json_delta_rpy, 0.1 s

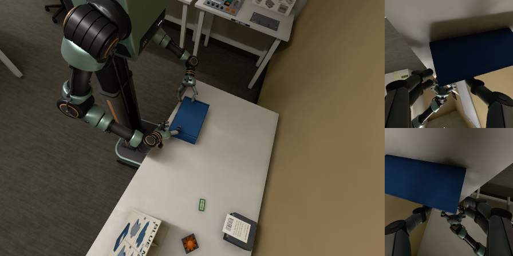R 262 -102 872, 25 84 -49, -95 10 -31, 62, tips 0 -42 145, 12 38 147, -12 38 146. L 274 107 871, 18 -85 -49, 95 2 31, 61, tips 0 40 145, 12 -38 147, -12 -38 146. Base. Camera 402 -589 1753, -3 51 -86, 95 29 14

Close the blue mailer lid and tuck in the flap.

{"right": {"position": {"x": 0.1, "y": -0.1, "z": 1.1}}, "left": {"position": {"x": -0.6, "y": 0.1, "z": 1.4}, "grip": 0.46}}
